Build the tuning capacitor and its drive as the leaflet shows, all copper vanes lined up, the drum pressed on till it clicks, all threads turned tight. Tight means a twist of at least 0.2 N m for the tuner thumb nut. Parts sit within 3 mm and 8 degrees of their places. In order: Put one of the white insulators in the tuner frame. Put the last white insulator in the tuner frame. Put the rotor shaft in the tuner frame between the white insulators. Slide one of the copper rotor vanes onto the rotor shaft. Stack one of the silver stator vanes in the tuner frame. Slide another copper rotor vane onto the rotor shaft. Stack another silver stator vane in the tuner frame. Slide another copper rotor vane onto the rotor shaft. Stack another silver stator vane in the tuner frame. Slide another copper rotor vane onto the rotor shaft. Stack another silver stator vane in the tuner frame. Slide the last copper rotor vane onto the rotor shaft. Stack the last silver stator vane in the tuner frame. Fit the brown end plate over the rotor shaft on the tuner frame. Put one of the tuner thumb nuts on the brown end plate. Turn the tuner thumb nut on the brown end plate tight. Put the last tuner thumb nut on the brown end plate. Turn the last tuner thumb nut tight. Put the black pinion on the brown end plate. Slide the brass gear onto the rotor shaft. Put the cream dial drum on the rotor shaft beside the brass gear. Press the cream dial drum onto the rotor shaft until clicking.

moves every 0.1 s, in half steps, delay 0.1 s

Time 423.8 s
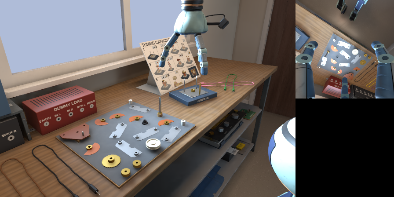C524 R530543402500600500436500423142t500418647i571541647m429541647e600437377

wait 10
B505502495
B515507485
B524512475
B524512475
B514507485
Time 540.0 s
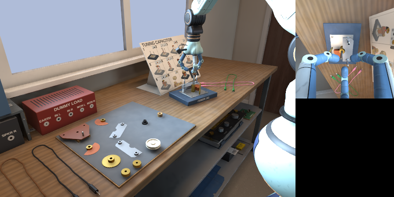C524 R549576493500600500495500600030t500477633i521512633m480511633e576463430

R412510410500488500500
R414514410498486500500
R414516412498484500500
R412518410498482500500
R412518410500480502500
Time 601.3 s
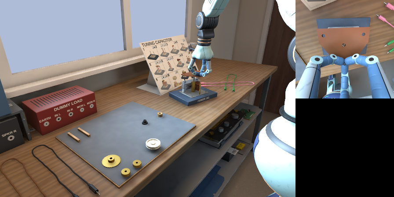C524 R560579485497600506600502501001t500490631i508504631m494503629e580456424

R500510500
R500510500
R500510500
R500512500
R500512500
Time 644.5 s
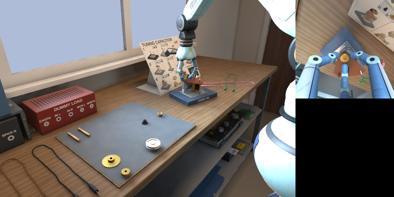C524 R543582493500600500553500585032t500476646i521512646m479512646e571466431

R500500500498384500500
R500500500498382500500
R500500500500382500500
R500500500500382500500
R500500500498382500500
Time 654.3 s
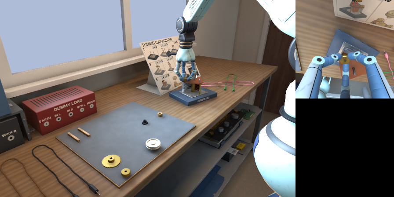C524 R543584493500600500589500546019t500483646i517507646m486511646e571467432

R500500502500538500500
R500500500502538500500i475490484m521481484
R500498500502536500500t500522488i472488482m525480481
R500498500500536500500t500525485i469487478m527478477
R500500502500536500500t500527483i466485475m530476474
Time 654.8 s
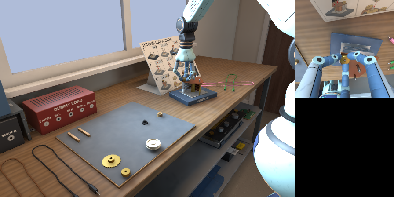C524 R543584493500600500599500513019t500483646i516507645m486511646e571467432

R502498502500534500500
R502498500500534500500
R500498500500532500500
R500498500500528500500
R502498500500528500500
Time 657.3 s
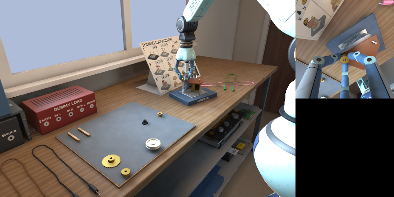C524 R543583493500600499586500449023t500480647i517508646m484511647e571467432

R500496498500448500500
R500502500500422500500t500498500i502502500m497501500
R500506502500408500500t500499501i502502501
R500506500500400500500t500499501m498500501
R500506500498402500500i501502501
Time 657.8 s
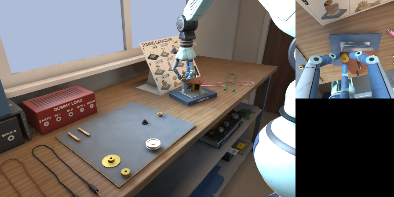C524 R543582493500600500599500511030t500477646i520511646m480512646e571466431

R500506500498416500500t500499500m499500500
R500504500500436500500t500505500i496498500m504497500
R500502500500464500500
Ri496498500
Ri496498500m504498500
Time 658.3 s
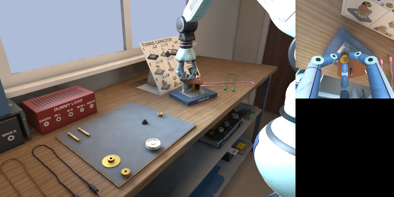C524 R543583493500600500576500565024t500480647i518510646m482510647e571467432

Rt500504498i496497498m505497498
Rt500512495i487492493m514492493
Rt500518491i479488487m522488486
Rt500519490i478487485m523487485
Ri478487486
Rm521487486
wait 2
Rt500521488i475485483m525484482
Rt500526484i469482476m531481475
R500500500500502500500t500527483i469481475m532481474
hold
R502498500500504500500m532480474
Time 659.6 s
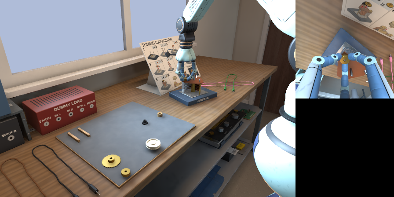C524 R543584493500600500577500564019t500483646i515509645m485509646e571467432

R502498500500506500500
R502498500500510500500
R500498500500516500500
R500498500500522500500
R500498500502526500500i467484475m530479474
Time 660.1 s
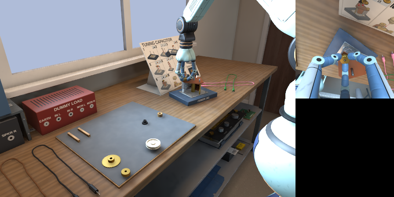C524 R543584493500600499582500558019t500483645i516508645m486510646e571467432

R500498500502528500500
R500498500500528500500m528477475
R500498500500528500500
R500498502500526500500t500526484i464487475m527476475
R500498502500522500500
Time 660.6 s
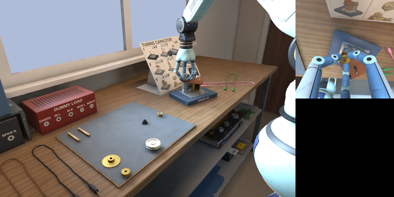C524 R543584493500600500593500536019t500483645i518505645m488511645e571467432

R500498502500514500500i463489474m526475475
R500498502500510500500
R500498502500510500500
R500498502500510500500i463490474m526474475
R500498502500510500500
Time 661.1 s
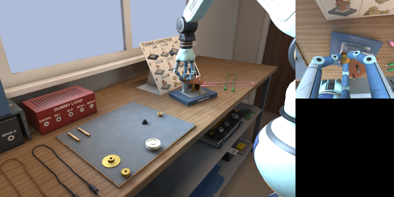C524 R543584493500600500597500523019t500483645i518505645m487511645e571467432

R500498500500510500500
R500498500500510500500t501526484i462490474
R500498500500510500500
R500498500500510500500
R500498500500512500500
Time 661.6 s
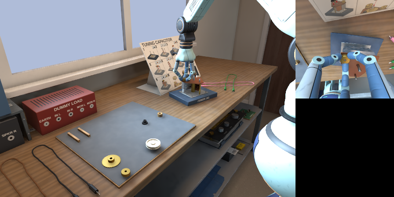C524 R543584493500600500599500514019t500483645i517506645m487510645e571467432

R500498500500512500500t501526484i462491474m526474475
R500498500500510500500
R500498500500510500500
R500498500500510500500
R500498500500510500500
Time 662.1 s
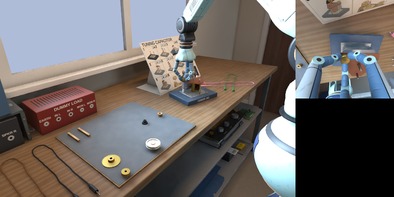C524 R543584493500600500600500506019t500483645i517507645m486509645e571467432

R500498500500512500500t501526484i462492473m526474475
R500498500500512500500
R500498500500510500500
R500500500500500500500
hold
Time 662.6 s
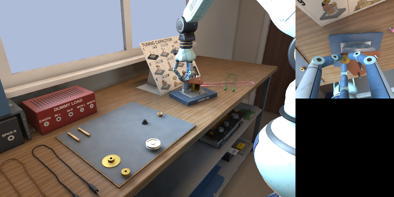C524 R543584493500600500600500497019t500483645i516508645m484507645e571467432

Rt501526485m529478475
Rt501525485i464488474m531481475
hold
R502500498500500500500t501522488i469488479m528484480
R502500498500490500500t500510495i486495493m513492493
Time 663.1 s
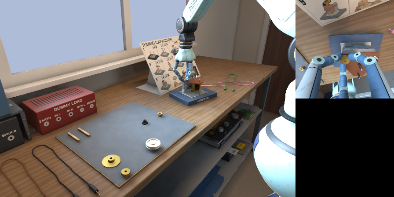C524 R543584493500600500600500499019t500483645i515510645m483505645e571467432

R502498498500478500500t500499500i500501500m499500500
R502498498500478500500t500497500i502501500m498501500
R502500498500482500500t500497500i503502500m497502500
hold
hold
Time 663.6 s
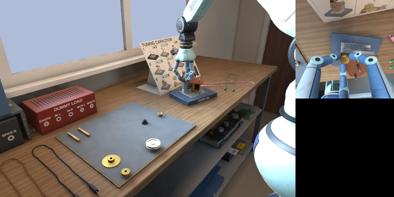C524 R543584493500600500599500515025t500480646i517511646m480505646e571467432

hold
R500488502
R498476500
R496462494500498500500
R494454486t500495500i504501500m497504500
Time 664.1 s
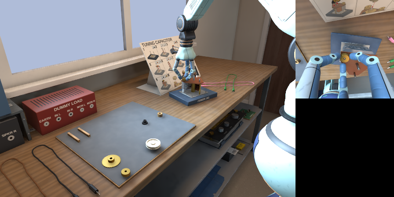C524 R543581493500600500599500516027t500479646i518512646m479506646e571466431

R483464464500496500500t500495501i505502501m497506501
R473482441500492500500t500495501
R462498419498482500500m499504501
R454508403498472500500
R450514393500460500500t500499500i501500500
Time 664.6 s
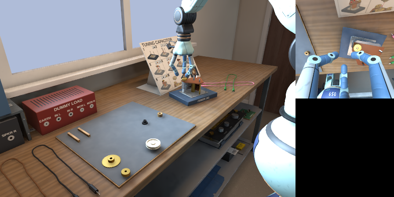C524 R537574480500600500597500524037t500474646i523514646m476512647e571458422

R450516391500448500500
R450516389498440500500
R450516391498434500500
R450518393498432500500
R448518391498430500500
